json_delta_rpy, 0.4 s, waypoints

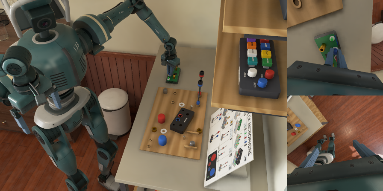R 321 -265 533, 0 0 -100, 0 -100 0, 110. L 210 620 39, 0 1 -100, -99 11 1, 12. Base. Camera 931 -518 1152, -46 55 -69, 80 59 -6

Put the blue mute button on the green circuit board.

{"right": {"position": {"x": 0.0, "y": 0.2, "z": -0.3}}, "left": {"position": {"x": 0.2, "y": 0.2, "z": 0.2}, "rotation": {"roll": -0.3, "pitch": -0.3, "yaw": -0.7}, "grip": 0.25}, "base": {"forward": 0.1, "left": 0.0, "turn_left": 0.0}}
